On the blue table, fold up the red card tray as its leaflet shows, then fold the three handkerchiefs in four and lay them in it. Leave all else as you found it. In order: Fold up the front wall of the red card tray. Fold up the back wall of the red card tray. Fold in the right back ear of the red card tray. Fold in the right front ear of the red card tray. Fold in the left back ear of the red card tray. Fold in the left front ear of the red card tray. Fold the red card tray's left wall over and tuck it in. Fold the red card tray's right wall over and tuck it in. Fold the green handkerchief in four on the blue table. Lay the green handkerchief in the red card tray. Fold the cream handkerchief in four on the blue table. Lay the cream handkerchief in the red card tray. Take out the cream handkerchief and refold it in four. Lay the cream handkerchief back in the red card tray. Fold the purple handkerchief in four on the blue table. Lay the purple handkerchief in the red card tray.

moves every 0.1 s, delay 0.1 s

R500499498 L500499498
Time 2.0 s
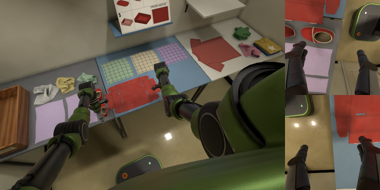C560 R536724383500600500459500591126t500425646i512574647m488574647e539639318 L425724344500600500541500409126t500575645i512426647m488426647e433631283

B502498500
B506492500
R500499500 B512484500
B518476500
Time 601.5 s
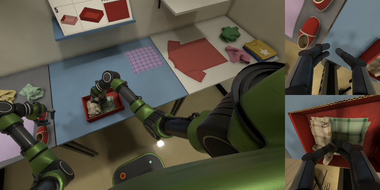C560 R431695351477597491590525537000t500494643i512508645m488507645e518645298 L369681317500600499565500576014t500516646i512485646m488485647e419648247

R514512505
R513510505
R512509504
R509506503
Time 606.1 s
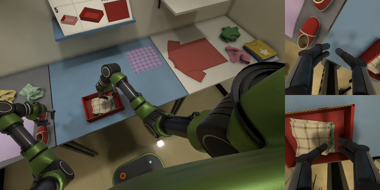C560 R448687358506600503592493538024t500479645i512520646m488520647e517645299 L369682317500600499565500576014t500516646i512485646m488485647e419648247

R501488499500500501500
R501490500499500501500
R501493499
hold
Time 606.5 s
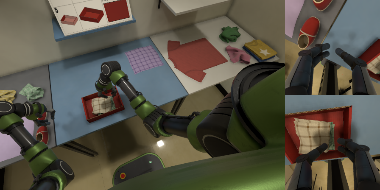C560 R447684358505600502592495538024t500479645i512520646m488520647e517644300 L369681317500600499565500576014t500516646i512485646m488485647e419648247

hold
R502499500
hold
hold
R499500499t500504500i500496500m500495500
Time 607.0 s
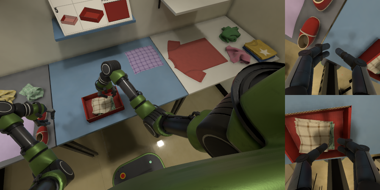C560 R448684358505600502592495538024t500479645i512520646m488520647e517644300 L369681317500600499565500576014t500516646i512485646m488485647e419648247

R496501497500499500500t500505500
R493503495500498499500t500505500i500495500m500495500
R490504494500496498500t500502499i500498499m500498499
R487506493499495498500t500507497i500495498m500494498
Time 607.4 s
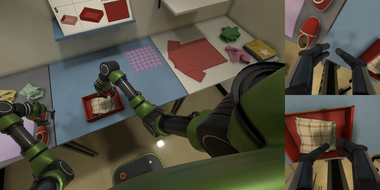C560 R445685357506600502591494540014t500484645i512516646m488515647e516644300 L369681317500600499565500576014t500516646i512485646m488485647e419648247

R485507492499495498500t500502500i500499500m500498500
R484508492499495498500t500504499i500497500m500496499
R484508491499495498500t500506498i500495499m500495498
R484507491499494498500t500497501i500501501m500502501
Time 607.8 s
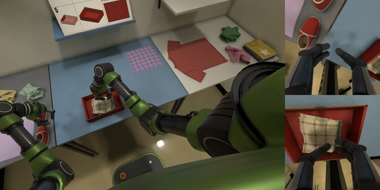C560 R440688354509600501588492546005t500489644i512512646m488511645e511641301 L369682317500600499565500576014t500516646i512485646m488485647e419648247

R484507491499494498500i500502501
R484508491499494498500
R485508491499495499500
R486509491499495499500m500501500
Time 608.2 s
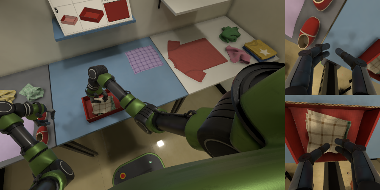C560 R434690352511599500585490552012t500485645i512514646m488514647e508639302 L369681317500600499565500576014t500516646i512485646m488485647e419648247

R486509491499495500500
R486510491499494499500
R486510490499494500500
R487509489499495500500
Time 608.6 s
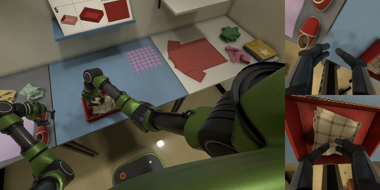C560 R428694348513599500581490558013t500484645i512514646m488514647e502636303 L369681317500600499565500576014t500516646i512485646m488485647e419648247

R491509489499496500500
R495506492
R498503495
hold
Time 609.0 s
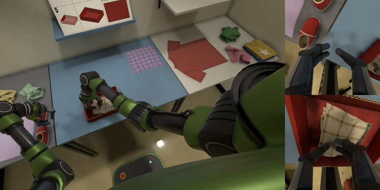C560 R426697345513599499579490561013t500484645i512514646m488514647e501635303 L369682317500600499565500576014t500516646i512485646m488485647e419648247

hold
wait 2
R502500498
R502501496
R502502494
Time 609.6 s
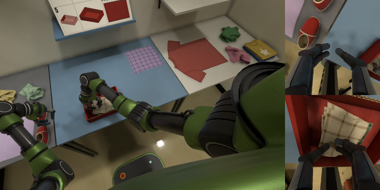C560 R426698345513599499579490561013t500484645i512514646m488514647e501635303 L369682317500600499565500576014t500516646i512485646m488485647e419648247

R501503493
R501503493
R502503493
R503502493
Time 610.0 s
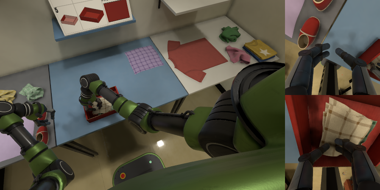C560 R426699343513599499579490561013t500484645i512514646m488514647e501636302 L369682317500600499565500576014t500516646i512485646m488485647e419648247

R503502493
R503501493
R503500493
R503500493
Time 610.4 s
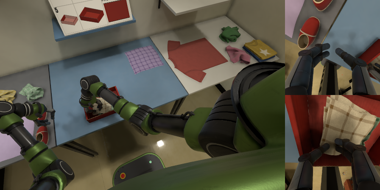C560 R426700341513599499579490561013t500484645i512514646m488514647e502637300 L369682317500600499565500576014t500516646i512485646m488485647e419648247

R504501493
R504501493
R504500493
R504499493
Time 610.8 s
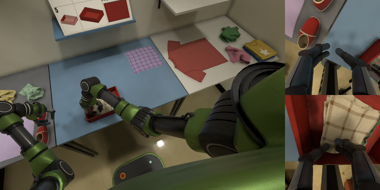C560 R427700338513599499579490561013t500484645i512514646m488514647e504639298 L369682317500600499565500576014t500516646i512485646m488485647e419648247

R504499493
R504500493
R503500493
hold
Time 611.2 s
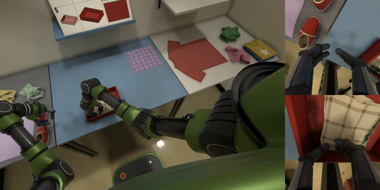C560 R428700336513599499579490561013t500484645i512514646m488514647e505640297 L369682317500600499565500576014t500516646i512485646m488485647e419648247

R501499498
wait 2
R502495500 L503499502500499500500
R502489501 L505498506500498500500
R503481503500501501500 L508497512500496500500
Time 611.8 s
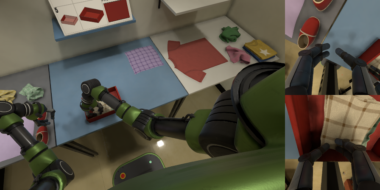C560 R428699335513599499579490561013t500484645i512514646m488514647e506641296 L369682317500600499564500577014t500516646i512485646m488485647e419648247

R505475506501504503500 L511497517500494501500
R508470511501508505500 L514496521501492501500
R511469514501511507500 L515496522501491501500
R509477511501509506500 L512496516501493500500
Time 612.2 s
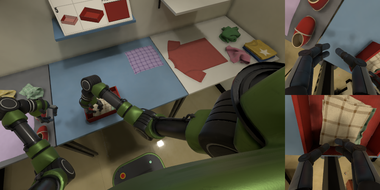C560 R430691338509600499583493556013t500484645i512514646m488514647e509642296 L373681324500600500558500581014t500516646i512485646m488485647e421647249

R506488506 L506498508
R502496502500502501500 L502499502
R501499500
hold
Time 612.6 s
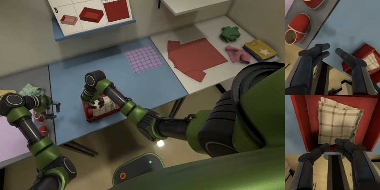C560 R431686341504600500586496551013t500484645i512514646m488514647e510643296 L375680327500600500554500584014t500516646i512485646m488485647e420647249

R502498500500501501500t500496500i500505500m500505500 L502499501t500504500i500496500m500496500
R506492507501506503500t500492500i500509500m500509500 L507498508500497500500t500508500i500492500m500492500
R510485514501512505500 L513498516500494501500m500492500
R514486522501516504500t500495500 L519498522500492501500
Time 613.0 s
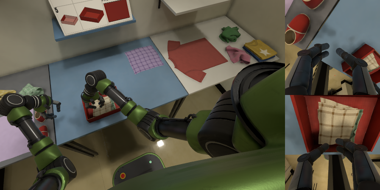C560 R432686341504600500587497549020t500481645i512518646m488518647e511643296 L375680328500600500553500585020t500519646i512482646m488482647e421647250

R516492525500518502500 L522500523500492500500
R516497527500519501500 L522500523500492500500
R516499527500519500500 L522501522501492500500
R516499527500519500500 L522500522501491500500
